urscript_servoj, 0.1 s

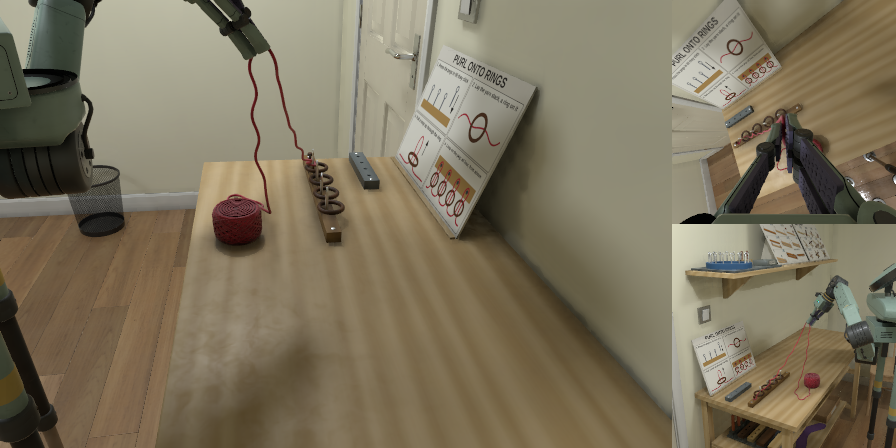R joints -72 117 29 127 59 95 -19, 521 -76 350, 54 -16 -82, -73 -57 -37, 4. Torso joints 586. Base. Camera 194 -746 462, 51 71 -49, 82 -57 4
servoj([-1.2540, 2.0441, 0.4989, 2.2116, 1.0242, 1.6596, -0.3325])
rq_move(247)
set_torso([0.586])
set_base([0.000, 0.000, 0.0000])

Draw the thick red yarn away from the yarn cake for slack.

servoj([-1.1755, 2.0923, 0.5167, 2.1349, 1.0923, 1.6588, -0.4958])
rq_move(254)
set_torso([0.585])
set_base([0.000, 0.000, 0.0001])
